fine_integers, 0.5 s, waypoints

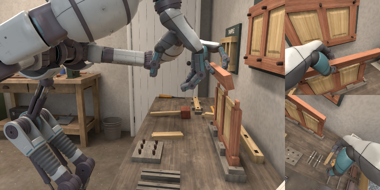R 678 -472 385, -39 5 -92, 92 2 -39, 70, tips 22 13 153, 33 103 155, 9 104 154. L 859 -86 366, 22 -45 -87, -97 1 -25, 18, tips 20 -41 153, 33 -79 154, 9 -80 154. Base. Camera 709 -1045 466, -18 96 -22, 98 18 -2
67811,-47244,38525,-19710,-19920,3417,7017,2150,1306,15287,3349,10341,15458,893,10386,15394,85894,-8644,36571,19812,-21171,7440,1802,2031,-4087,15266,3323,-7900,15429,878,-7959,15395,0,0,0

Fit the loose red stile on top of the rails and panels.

65852,-50233,37698,-19690,-19890,3445,7001,2158,1332,15288,3352,10331,15461,897,10419,15394,89222,-8580,36622,19555,-19521,4571,317,2441,-6616,14378,3147,-6529,14957,810,-6793,14943,-18,-5,-3
